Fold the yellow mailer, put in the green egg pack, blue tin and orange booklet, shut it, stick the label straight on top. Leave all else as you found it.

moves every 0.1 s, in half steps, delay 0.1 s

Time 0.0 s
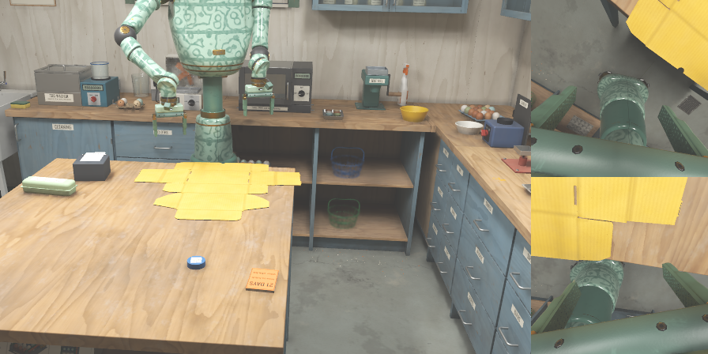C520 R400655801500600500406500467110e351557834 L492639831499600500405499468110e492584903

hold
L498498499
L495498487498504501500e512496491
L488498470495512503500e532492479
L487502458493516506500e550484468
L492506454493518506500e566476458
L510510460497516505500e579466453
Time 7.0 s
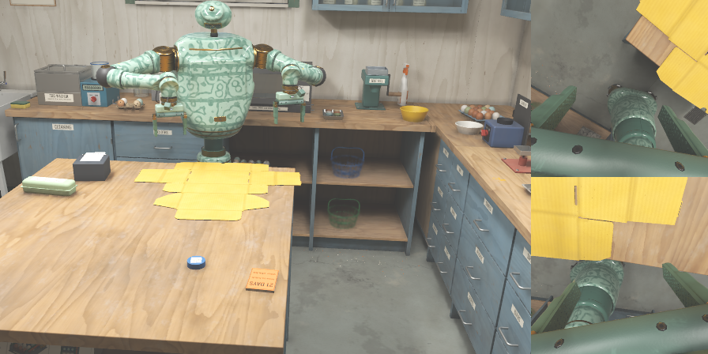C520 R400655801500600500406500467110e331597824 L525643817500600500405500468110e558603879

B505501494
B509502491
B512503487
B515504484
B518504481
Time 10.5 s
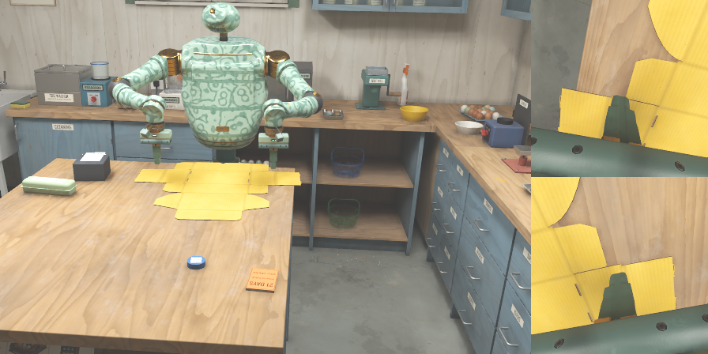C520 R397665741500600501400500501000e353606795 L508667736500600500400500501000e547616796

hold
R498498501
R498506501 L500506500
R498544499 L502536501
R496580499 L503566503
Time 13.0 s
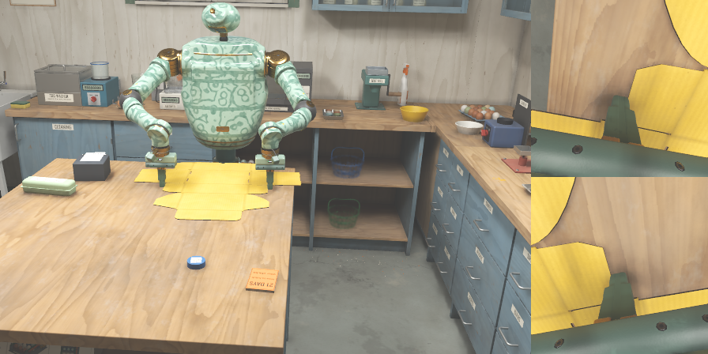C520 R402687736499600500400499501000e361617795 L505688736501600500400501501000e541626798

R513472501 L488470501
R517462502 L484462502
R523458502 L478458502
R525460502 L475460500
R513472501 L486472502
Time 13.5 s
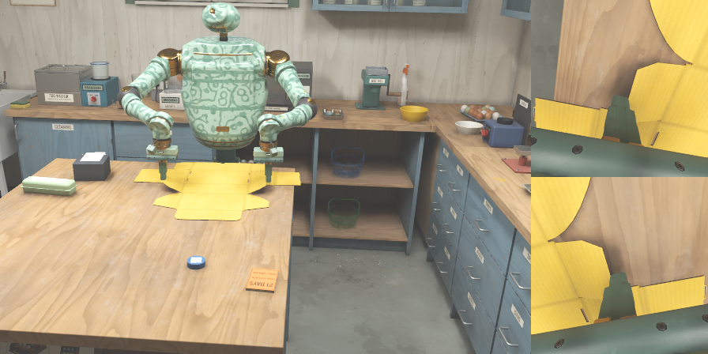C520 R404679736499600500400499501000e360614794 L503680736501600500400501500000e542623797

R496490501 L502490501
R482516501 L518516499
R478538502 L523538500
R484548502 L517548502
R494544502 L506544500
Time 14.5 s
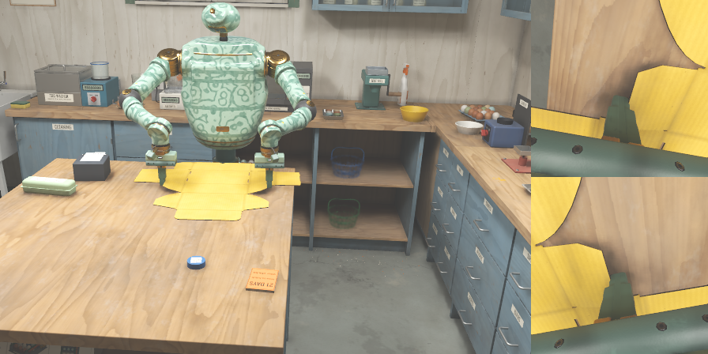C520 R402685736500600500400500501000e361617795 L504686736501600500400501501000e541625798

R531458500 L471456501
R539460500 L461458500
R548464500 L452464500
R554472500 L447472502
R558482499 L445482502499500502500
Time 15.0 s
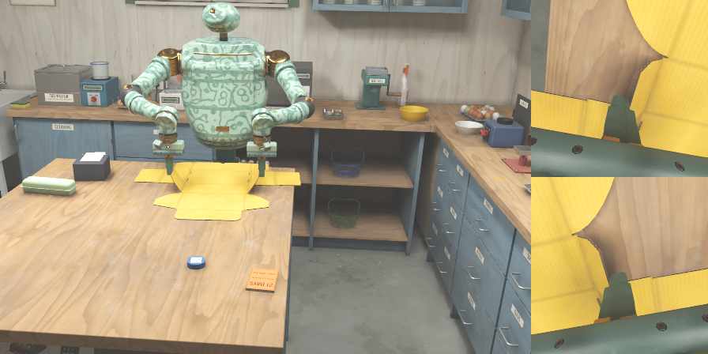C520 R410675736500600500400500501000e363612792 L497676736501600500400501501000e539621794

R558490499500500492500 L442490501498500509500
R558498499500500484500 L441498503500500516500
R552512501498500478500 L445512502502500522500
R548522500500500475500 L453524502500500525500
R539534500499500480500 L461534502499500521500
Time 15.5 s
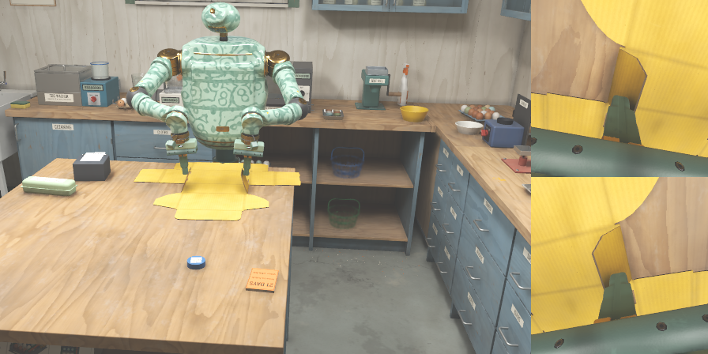C520 R426674736512599500401512501000e370613790 L481675736488599500401488501000e533622792

R533538500499500488500 L468540502499500513500
R521538501499500498500 L478538502501500502500
R513534501501500504500 L488534501501500496500
R506526500 L496526501499500496500
R502520501499500502500 L498518501
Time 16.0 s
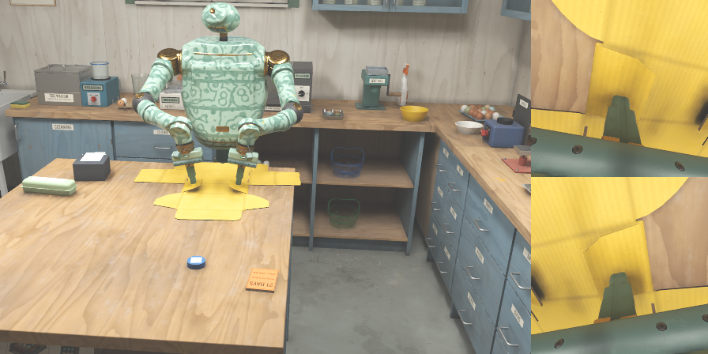C520 R433684736518598500402518501000e375619791 L474685736482598500402482501000e527627794

R501512502 L500512500
R494502502501500502500 L504502501499500498500
R471476501502500508500 L529476501500500492500
R443448503500500516500 L558448499500500484500
R423446506499500521500 L579446502499500480500
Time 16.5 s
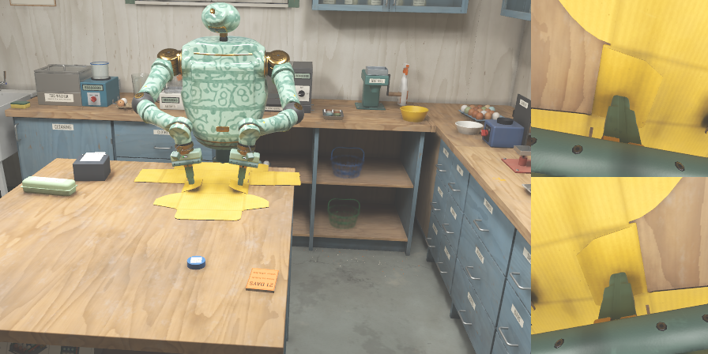C520 R429682736513599500401513501000e375619791 L478683736486599500401486501000e528627794

R413466515501500520500 L588466512500500477500e547484506
R424488541502500516500 L576488536500500484500
R446502570 L556504564500500492500
R462510591501500504500 L543510586
R468512597 L535512596
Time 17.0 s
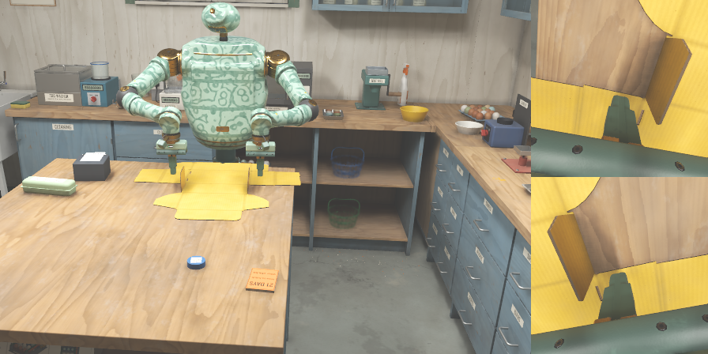C520 R410677746501600499400501501000e359614794 L497678746500600499400500501000e544624798

R470512599 L532516599
R471514601 L532516597
R471514601 L532516597
R471514601 L534516599
R470516599 L532516599
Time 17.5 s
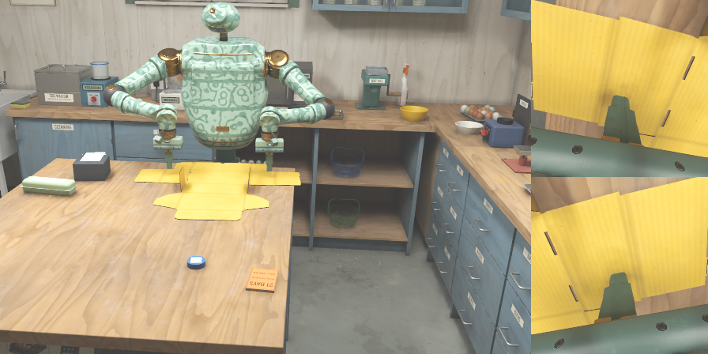C520 R402681772500600499400500501000e341615807 L505682772500600499400500501000e562626813

R474516591 L530516591
R484518566 L519520563e526504545
R495520535 L507522533
R501520512 L499522513
R502516501 L499516504
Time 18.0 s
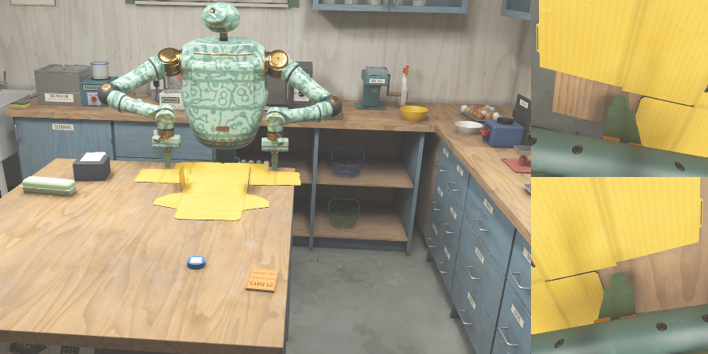C520 R398685789500600500400500501000e332615818 L510686789500600499400500501000e572626826

R502510501 L498508501
hold
hold
R513502501 L486504504
R526504504 L475504507
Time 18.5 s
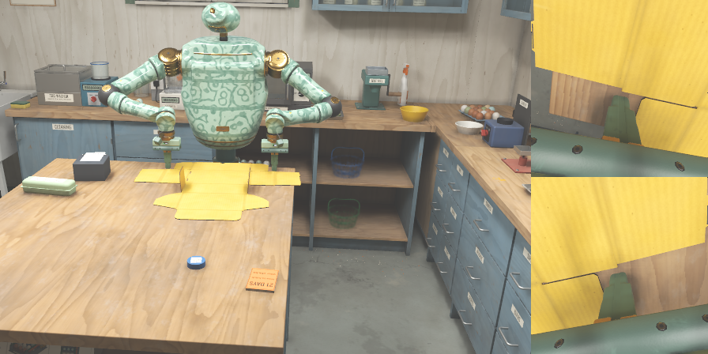C520 R398688789500600500400500501000e333617818 L510688789500600500400500501000e571627827

R527504501 L472504505
R521504501 L478504502
R514504498
R508502500 L492502500
L494500500
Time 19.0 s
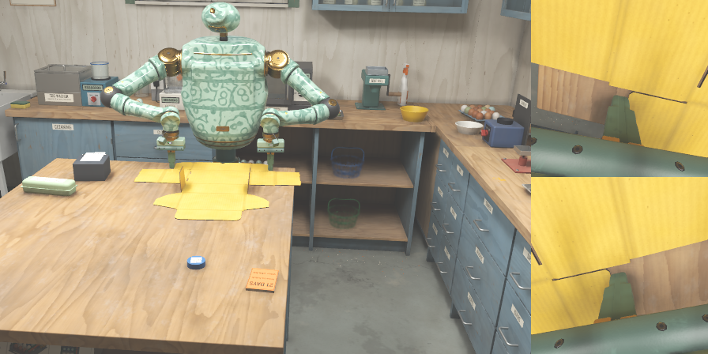C520 R402688790499600500400499501000e336618816 L506688790501600500400501501000e569628824

R506498498 L494498500
R506492498 L494492500
R506484500 L494482500
R511472501 L490472501
R515462500 L486464502
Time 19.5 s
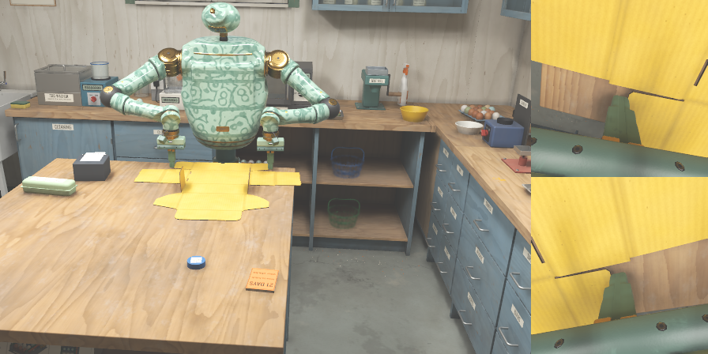C520 R402686790499600500400499501000e336618815 L506686790501600500400501501000e569628824

R518458499 L480460501
R523460500 L476460502
R511474501 L488472501
R494492502 L504490501
R482516501 L518516499
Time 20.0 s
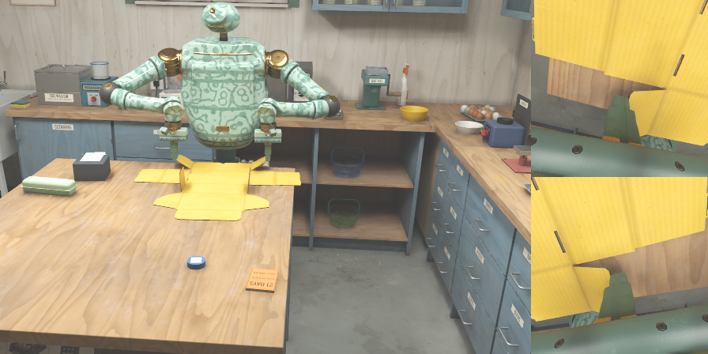C520 R405677790500600500400500501000e336613812 L503677790501600500400501501000e568624819

R478536502 L523538500
R484548500 L516548500
R494544500 L506544500
R506526500 L494526500
R515504500 L486504502
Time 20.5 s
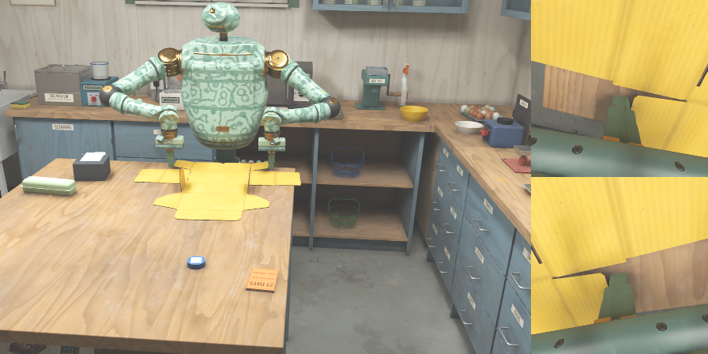C520 R401687790500600500400500501000e335617816 L507687790500600500400500501000e570627825

R515486500 L486484502
R513470501 L486470502
R521460501 L480462501
R529458501 L471458501
R537460499 L461458502
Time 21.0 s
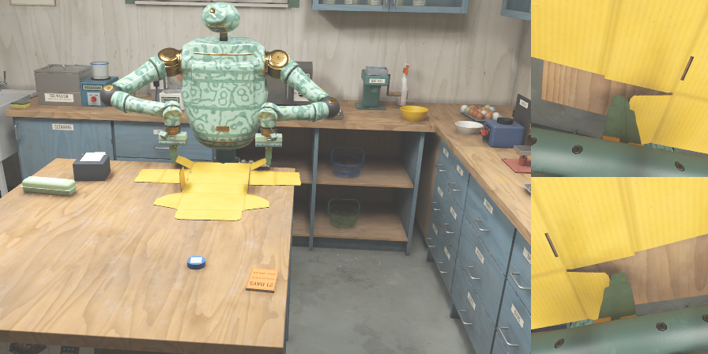C520 R405681790500600500400500501000e336616813 L503681790501600500400501501000e568626821

R545464499 L455464501
R553472498 L449474501e463506462
R555482498 L444482500e457512464
R558490499500500492500 L442490501500500508500
R558498499500500484500 L441498503500500516500
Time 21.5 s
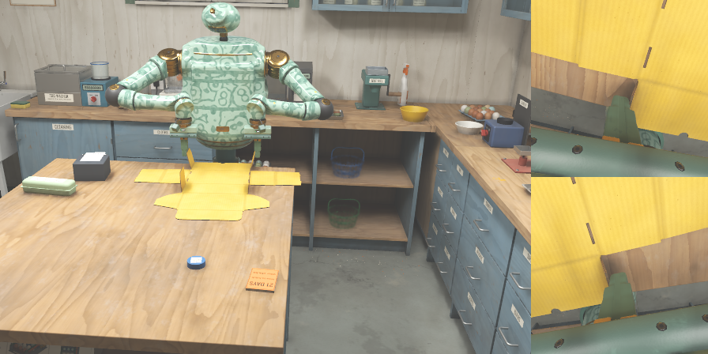C520 R418673789500600500400500501000e345614804 L491673790500600500400500501000e560626811

R554512500498500478500 L447512503500500523500
R548524500499500473500 L453524502500500525500
R539532500499500480500 L459532502499500521500
R531538500499500488500 L467538500499500513500
R523538500499500496500 L478538502
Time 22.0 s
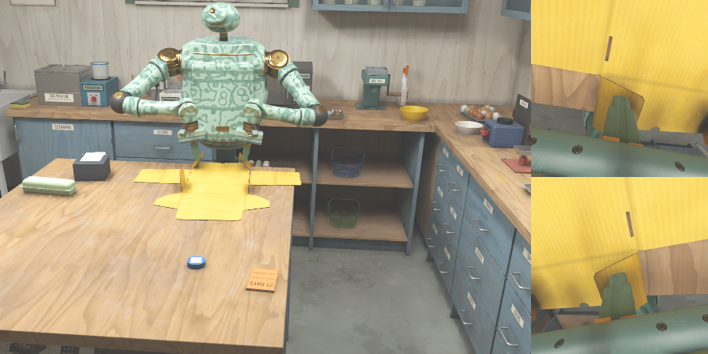C520 R430678789519598500402519500000e349621805 L478679790481598500402481501000e555634814

R513534501501500504500 L488534501499500496500
R504526501 L494526502
R502520499 L498520501
R500512500 L500512500
R496502501499500502500 L504502501499500498500
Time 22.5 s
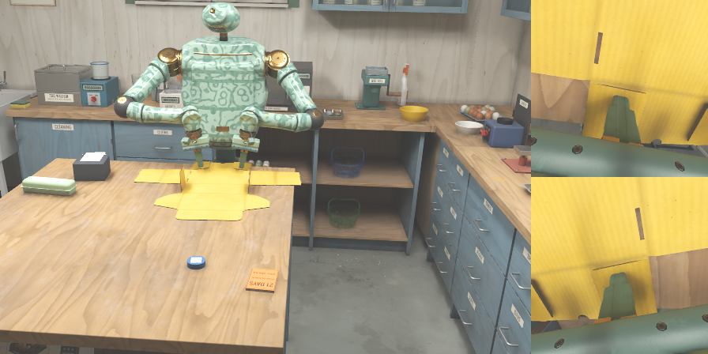C520 R433685789518598500402518501000e352626805 L475686790482598500402482501000e552639816

R471476501500500508500 L529476499502500491500
R442448501500500516500 L557448497500500484500
R419448500501500520500 L580446498499500480500e545450488
R406468498502500522500 L596466496500500477500e551454505
R401488487500500516500 L598488480500500484500e553464521
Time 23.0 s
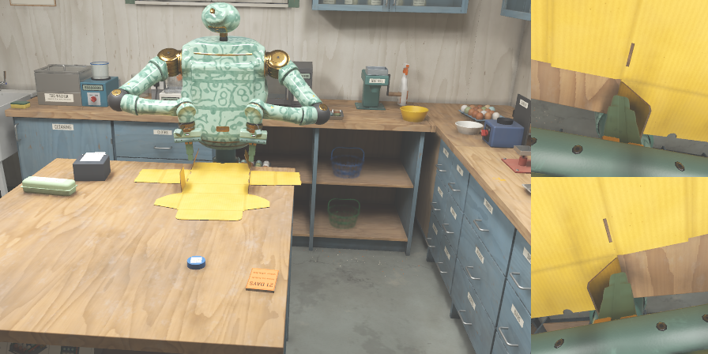C520 R420677789506600500400506501000e347619804 L488678790494600500400494501000e558631814

R404502471500500508500 L597502466500500492500e552472534
R405510463501500504500 L595510459501500496500e547478539
R406512458 L592512455
R408514456 L592514455
R408516458 L590516456
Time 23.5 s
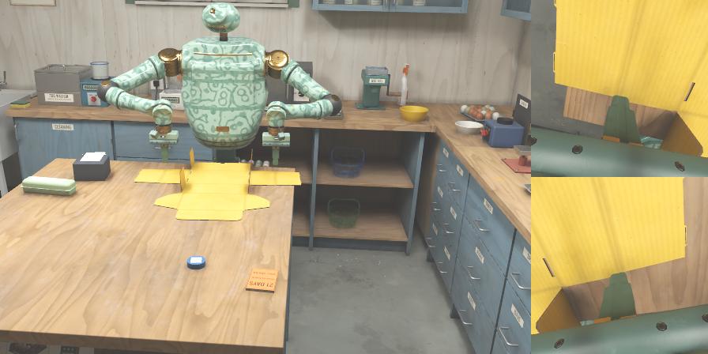C520 R394679780500600500400500501000e333612815 L513679780500600500400500501000e571624822

R408514458 L589516454
R408514456 L589514454
R410516457 L589514454
R415516460 L582514458
R443518472 L555518471
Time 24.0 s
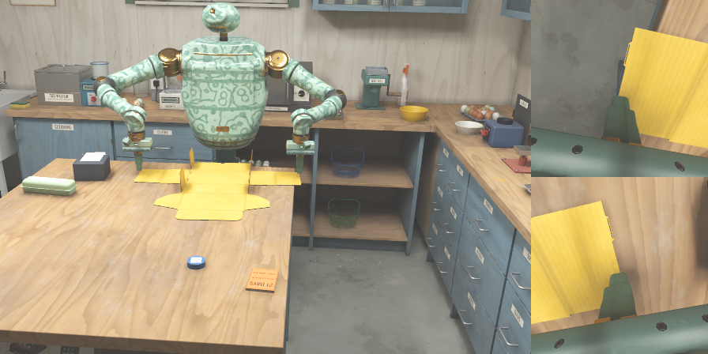C520 R370683768500600501400500501000e327609823 L538684767499600500400499501000e576620828

R474520486 L525520485499500498500
R495520495 L507520496
R500516500 L500516500500500500500
R502508501
R502504501 L498502501
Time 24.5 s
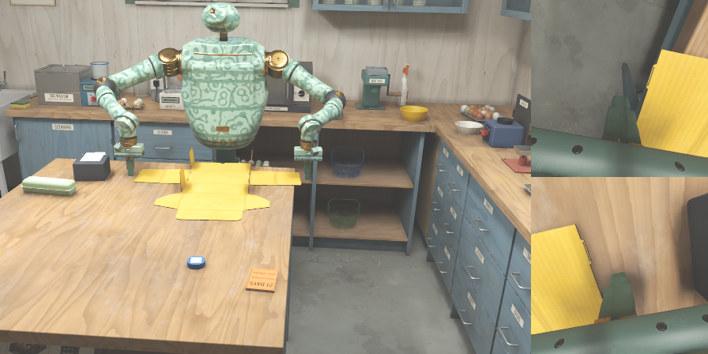C520 R364688765500600500400500501000e327611823 L543688765500600500400500501000e576621828

hold
hold
R518504497 L484500502
R532504496 L469500502500498500500
R534504495 L473500501
R526504497500498500500 L485500500
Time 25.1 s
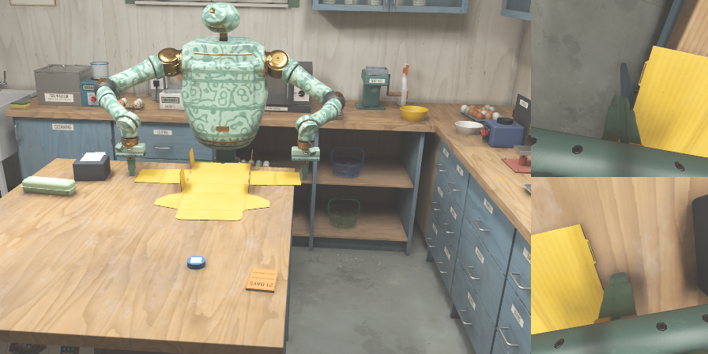C520 R367688765500600500400500501000e328611822 L539688765500600500400500501000e575622827

L492500500
R512502499 L496498499
L498496499
R508498500 L498494501
R510490499 L498488501
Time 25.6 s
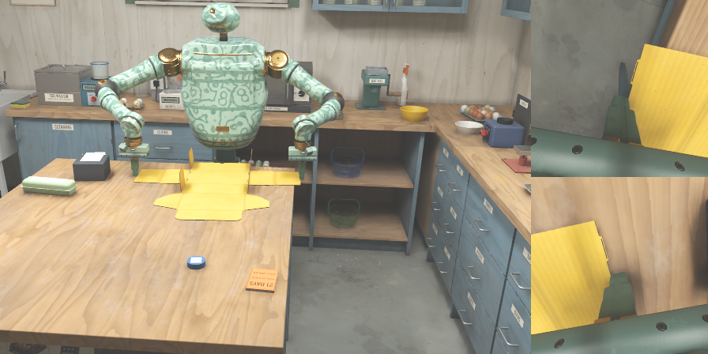C520 R369688764499600500400499500000e329612821 L538688765500600500400500500000e574622826

R508480500 L496480501
R511468501 L492468502
R515458500 L488458501
R523450500 L482452501
R529450501 L473452501
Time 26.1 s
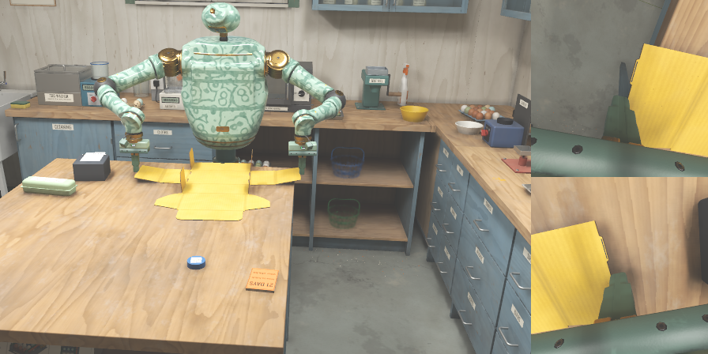C520 R370682764499600500400499500000e328609821 L537682765501600500400501500000e575619826

R535450501 L465452501
R537456501 L465456501
R521470501 L482470501
R496490501 L506490500
R471526501 L531528500
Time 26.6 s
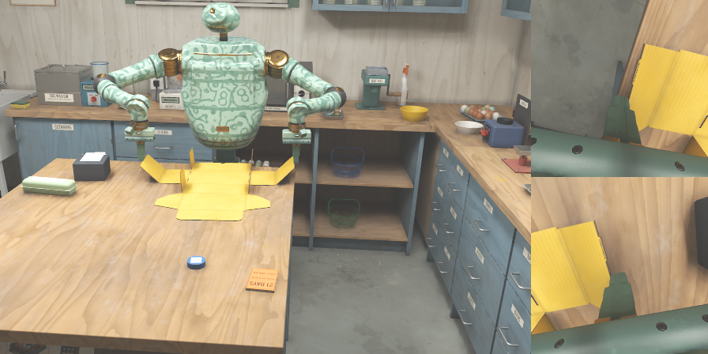C520 R376670764499600500400499500000e329605818 L531671765501600500400501500000e575616822

R459562500 L544564501
R465580501 L535582501
R480576501 L519578501
R501544502 L500544500
R513504501 L488504501e491512498
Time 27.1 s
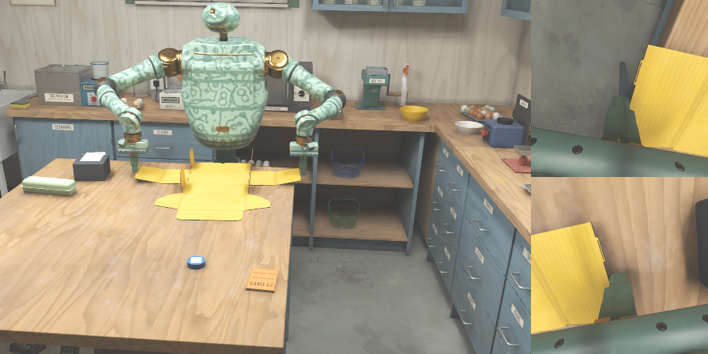C520 R369683764500600500400500500000e328611821 L539683765500600500400500500000e575620826

R517472502 L486474502
R517456502 L484456502
R527446501 L473444501
R539442498 L463442499
R551444499 L451444501
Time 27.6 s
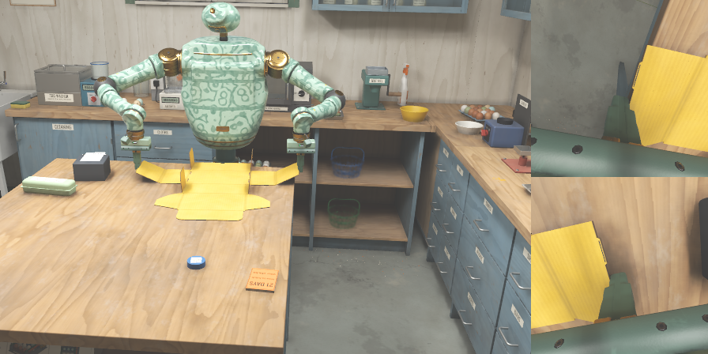C520 R373679764499600500400499500000e328609820 L535679765500600500400500500000e575619825

R562450500 L440450501
R570462500 L430460502
R576474499 L424472501
R579486500500500494500 L419486500500500506500
R577496501501500487500 L424498501499500513500
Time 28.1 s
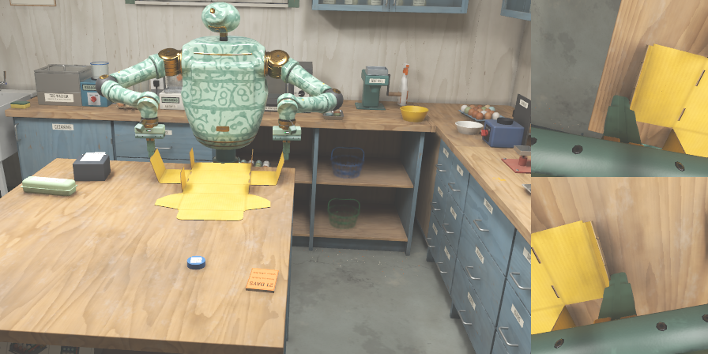C520 R389667764499600500400499500000e334606811 L519667765500600500400500500000e570617816

R558504501501500487500 L441504503499500513500
R531504500499502490500 L469504502500500508500
R482496501499500502500 L518496499501500496500
R436488502500500515500 L564488500500500485500e522484515
R407490501501500512500 L595488500e540482535
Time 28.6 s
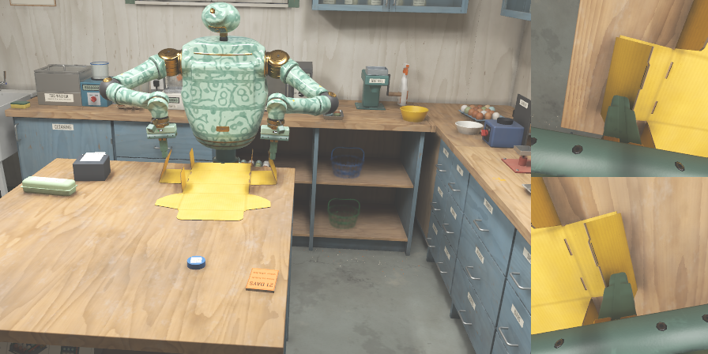C520 R399667764505600500400505500000e337607808 L509667765495600500400495500000e566618812

R402496503 L599496501
R433498503 L566498501499500498500
hold
hold
hold
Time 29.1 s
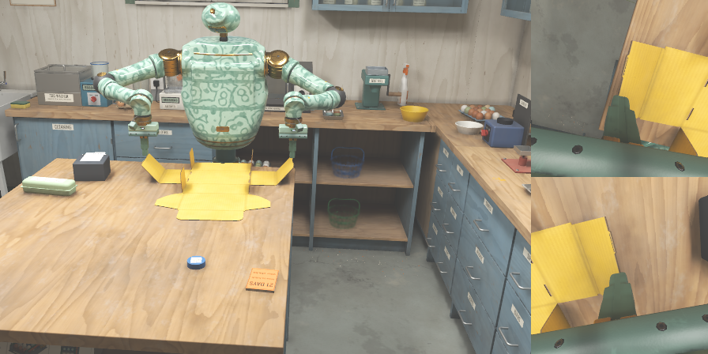C520 R380665764500600500400500500000e329604816 L527665765500600500400500500000e574615820

R519494524498500501530 L477496500500528500540
R535488549 L454490500500556500540
R541488555 L442490501500566500538
R543488555 L440492501500566500540
R545488554 L434496501499566502540
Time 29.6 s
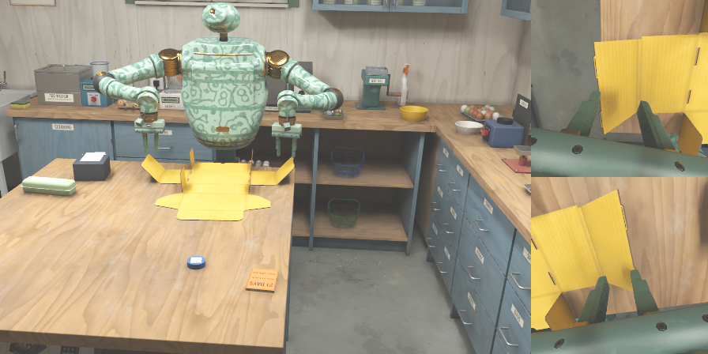C520 R385664771500600499400500500030e329603817 L521664765500600500404500526050e570617815

R545488554 L426502501497566503517e456530472
R545494554500500500500 L418508501497566505500e448538474
R548498549498500501500 L410512503498564507500e444538475
R551502545496498499500 L408516503496564507500e441538478
R554506542494500500500 L408516503494564508500e437538479
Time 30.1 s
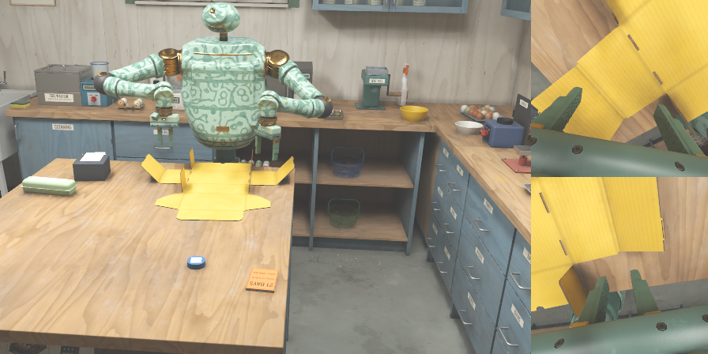C520 R399662786500600498400500500030e331604814 L499665765495600499442498581096e558624808

R558510539494500500500 L406516504496564509500e433538482
R559512534492500500500 L406520504496562509500e428536486
R559514534490500501500 L407530501496556509500e426538493
R557514535489500499500 L410542503498546507500e421540500
R547520529493500498500 L416556503500532506500
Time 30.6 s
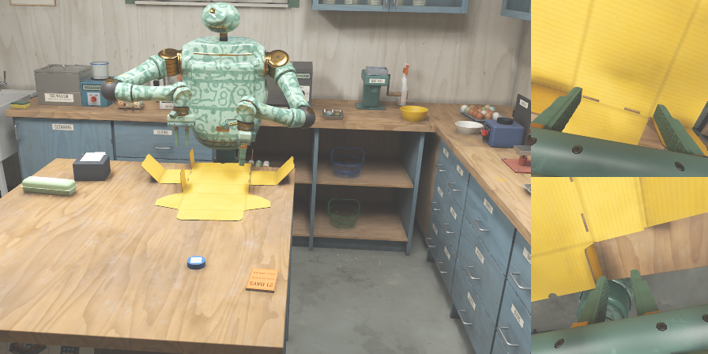C520 R414665796499600490400499500030e342609804 L473671765487599501497499600096e539634803

R532528521496500499500 L422562504500522506500
R518538512 L444556500499514504500
R507544504 L467544500499508502500
R504538501 L486536502
R505526503500500500470 L496528501
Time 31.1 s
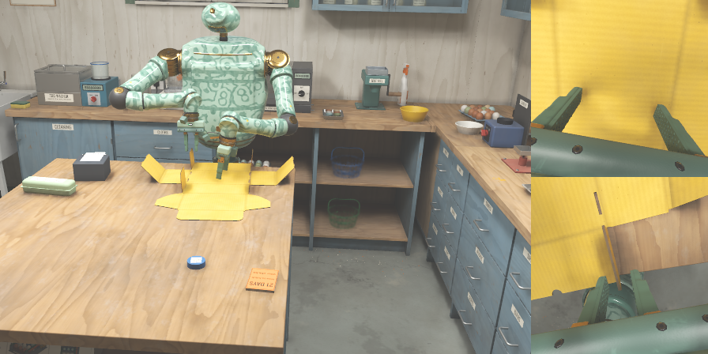C520 R422673801500599486400500500030e349617802 L456686765483598504517499598096e523642805

R504512501 L502520499
hold
hold
hold
hold
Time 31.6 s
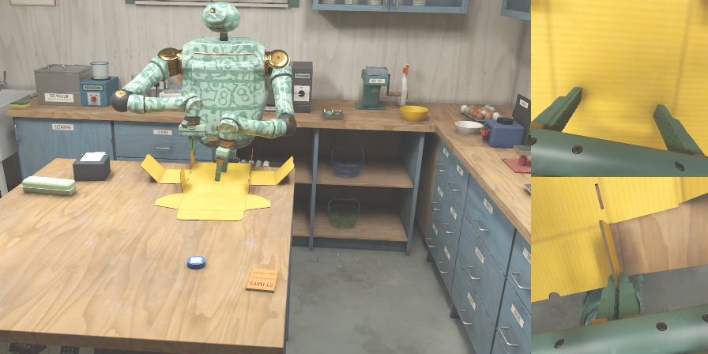C520 R423677802500599486400500500002e350619803 L455687765483598504518499598097e522643806

hold
R498496492501500502507
R499490488502500501500
R499484482502500501500
R499476471504500501500
